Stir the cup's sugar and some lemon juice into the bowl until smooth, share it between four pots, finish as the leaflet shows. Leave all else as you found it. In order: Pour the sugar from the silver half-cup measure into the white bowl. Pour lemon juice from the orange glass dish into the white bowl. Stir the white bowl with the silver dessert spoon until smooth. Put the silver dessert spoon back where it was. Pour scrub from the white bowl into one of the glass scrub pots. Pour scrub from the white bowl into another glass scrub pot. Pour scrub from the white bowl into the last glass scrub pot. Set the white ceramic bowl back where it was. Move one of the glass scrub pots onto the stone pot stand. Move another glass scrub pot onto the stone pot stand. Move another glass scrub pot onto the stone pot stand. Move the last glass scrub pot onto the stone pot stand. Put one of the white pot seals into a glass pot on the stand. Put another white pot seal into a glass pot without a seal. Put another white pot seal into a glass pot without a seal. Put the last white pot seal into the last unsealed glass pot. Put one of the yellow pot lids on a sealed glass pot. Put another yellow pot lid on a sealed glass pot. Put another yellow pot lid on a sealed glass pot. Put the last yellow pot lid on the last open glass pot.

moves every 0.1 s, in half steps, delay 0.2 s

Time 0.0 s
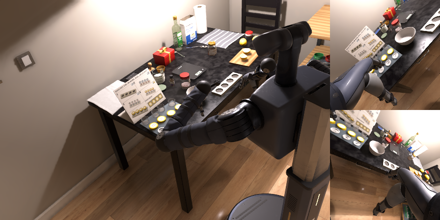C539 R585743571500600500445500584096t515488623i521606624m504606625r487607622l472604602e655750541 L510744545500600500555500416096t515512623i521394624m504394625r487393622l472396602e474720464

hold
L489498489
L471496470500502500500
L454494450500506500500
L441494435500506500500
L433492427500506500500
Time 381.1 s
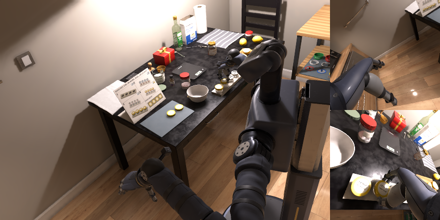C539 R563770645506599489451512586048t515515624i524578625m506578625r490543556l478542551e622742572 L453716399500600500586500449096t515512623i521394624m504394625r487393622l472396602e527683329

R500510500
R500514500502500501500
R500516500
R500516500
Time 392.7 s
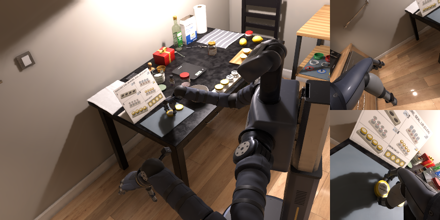C539 R472779589500600501436499577048t515517624i524580625m506579625r490540564l478539557e566753563 L453716399500600500586500449096t515512623i521394624m504394625r487393622l472396602e527683329

Rm500484496r500500497l500501498
Rr500500497l500500498
R500498500
R502480501r500501497l500501498
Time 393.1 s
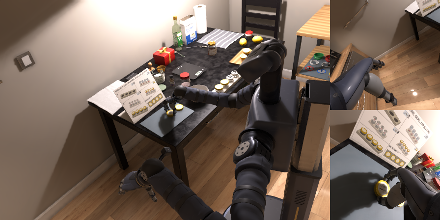C539 R472780589500600501436499577047t516517624i524579625m506579625r490540561l479540555e566753563 L453716399500600500586500449096t515512623i521394624m504394625r487393622l472396602e527683329

R510462506
R533448522500504500500
R558444539498506501500t502530492r499501499l500501499
R573448551500508500500e552482540
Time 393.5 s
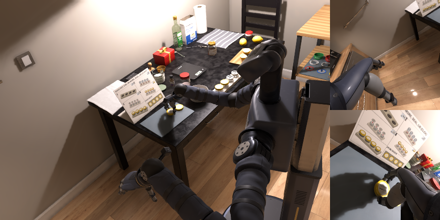C539 R472776589500600501436499577047t516517624i524579625m506579625r490541557l478541552e566752564 L452716399500600500586500449096t515512623i521394624m504394625r487393622l472396602e527683329

R581456555500508500500
R581460555500508500500r500501499l500500499
R581464555499508498500
R581472557499508498500
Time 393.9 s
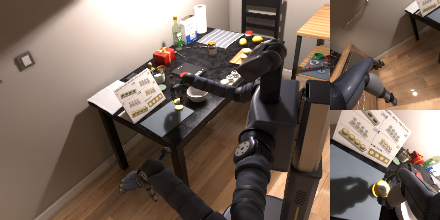C539 R487764599499600501440499580047t516517624i524579625m506579625r490542557l478542551e576748571 L453716399500600500586500449096t515512623i521394624m504394625r487393622l472396602e527683329

R584482559500508500500
R586492558500508500500
R586498560499508498500
R586500560499508498500
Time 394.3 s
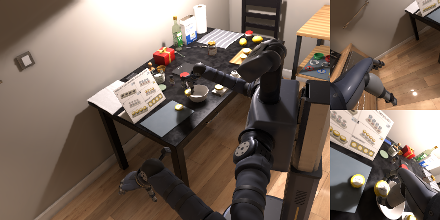C539 R505758611499600501445499584047t516517624i524579625m506579625r490542556l478542551e591745576 L452716399500600500586500449096t515512623i521394624m504394625r487393622l472396602e527683329

R586502560500510500500
R586504558500510500500
R586504560500508500500
R586506560500508500500
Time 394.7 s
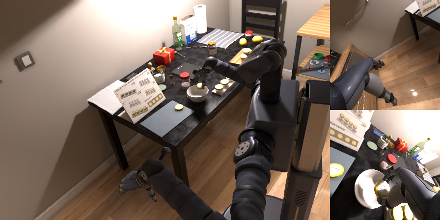C539 R524758624499600501451499587047t516517624i524579625m506579625r490542556l478542551e606742577 L453716399500600500586500449096t515512623i521394624m504394625r487393622l472396602e527683329

R586506560499510498500
R586508560499510498500
R584508559500508500500
R586508558502508499500
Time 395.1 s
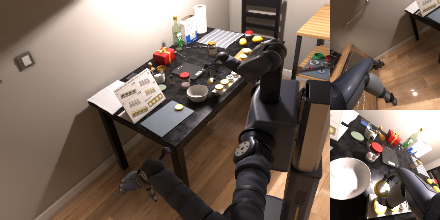C539 R543759637499600500456500590047t516517624i524579625m506579625r490542556l478542551e617742575 L453716399500600500586500449096t515512623i521394624m504394625r487393622l472396602e527683329

R586508560502508499500
R584516559499510498500
R576522552499508498500
R548526535502506499500
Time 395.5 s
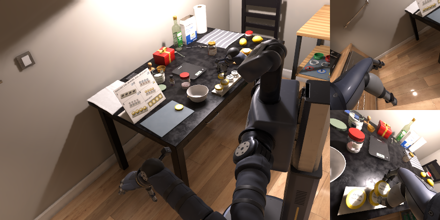C539 R562761650499600500462499592047t516517624i524579625m506579625r490542556l478542551e622741572 L453716399500600500586500449096t515512623i521394624m504394625r487393622l472396602e527683329

R523528515
R505518503
hold
hold
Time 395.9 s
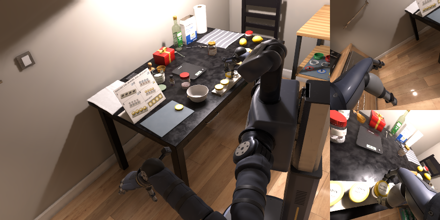C539 R573767658499600500466499594047t516517624i524579625m506579625r490542556l478542551e624742571 L453716399500600500586500449096t515512623i521394624m504394625r487393622l472396602e527683329

hold
R501500504493500498500
R500502506486500493500
R498504509481500492500
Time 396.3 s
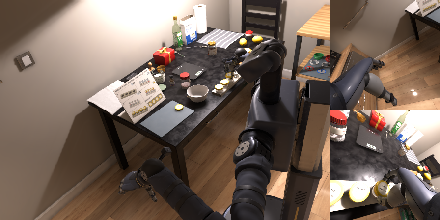C539 R573768658500600500466500594047t516517624i524579625m506579625r490542556l478542551e624741572 L453716399500600500586500449096t515512623i521394624m504394625r487393622l472396602e527683329

R498508507482500494500
R499508504489500497500
R500508500495500497500
R503506495498500499500
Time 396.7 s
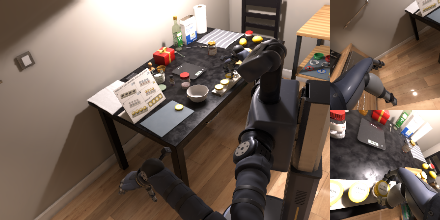C539 R573769659504599488466513593047t516517624i524579625m506579625r490542556l478542551e620736577 L452716399500600500586500449096t515512623i521394624m504394625r487393622l472396602e527683329

R504502491500500500500
R503504489509500504500
R504504491519500508500
R501504496520500507500
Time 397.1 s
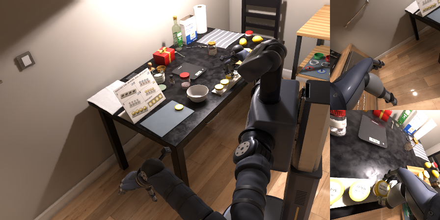C539 R574770658505599487466514593047t516517624i524579625m506579625r490542556l478542551e622738575 L453716399500600500586500449096t515512623i521394624m504394625r487393622l472396602e527683329

R500506500516500506500
R501510502509500504500
R500514500
R500514500
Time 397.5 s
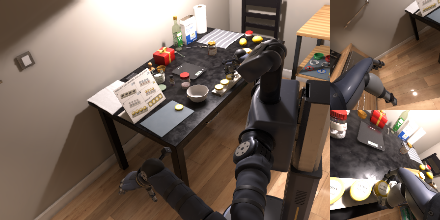C539 R574771658500600499466501594047t516517624i524579625m506579625r490542556l478542551e624743570 L453716399500600500586500449096t515512623i521394624m504394625r487393622l472396602e527683329

R500518500
R500520500
R500516500
hold
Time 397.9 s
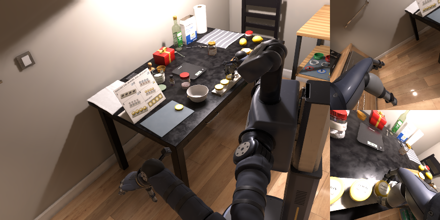C539 R574772658499600502466498594047t515517624i524579625m506578625r490542556l478542551e624744569 L453716398500600500586500449096t515512623i521394624m504394625r487393622l472396602e527683329

hold
R500518500
R500522500
R502524499
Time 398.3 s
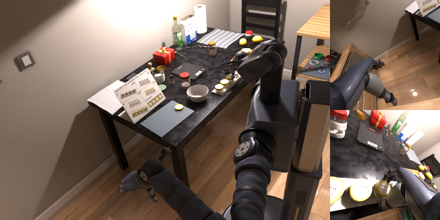C539 R574772658499600502466498594047t515517624i524579625m506578625r490542556l478542551e624744569 L453716398500600500586500449096t515512623i521394624m504394625r487393622l472396602e527683329

R500524500
hold
hold
R500512500t502524495i499489499m500489498
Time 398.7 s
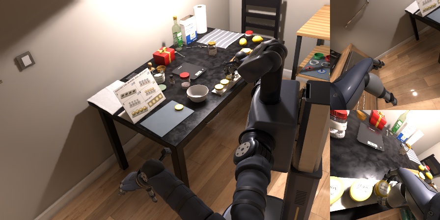C539 R574773658499600502466498594047t515516624i524578625m506578625r490542556l478542551e624744569 L453716398500600500586500449096t515512623i521394624m504394625r487393622l472396602e527683329

R500502500t500508499i500496500m500496500
R500502500t500499500i500501500m500501500
R500500500t500498500i500502500m500502500
R499490498t500497500i500503500m500503500
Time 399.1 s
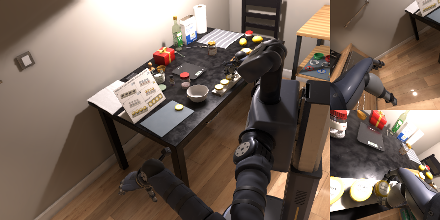C539 R573772658499600501466499594048t515516624i524579625m506578625r490542556l478542551e624744569 L453716399500600500586500449096t515512623i521394624m504394625r487393622l472396602e527683329

R500476500t500496500i500504500m500504500
R500462500t500490500i500508500m500509500r500500503l501498504e507482513
R500456500t500493500i500506500m500506500r500499504l500499503
R500462500i500503500r500498507l501498506
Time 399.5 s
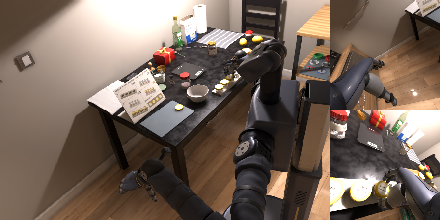C539 R573770658500600501466499594055t515512624i524582625m506581625r490542556l478542551e624743570 L453716399500600500586500449096t515512623i521394624m504394625r487393622l472396602e527683329

R500474500t501500500r500499504
R500488500r500500504l500500503
Rr500500502l500500502
Rr500500502l500500502
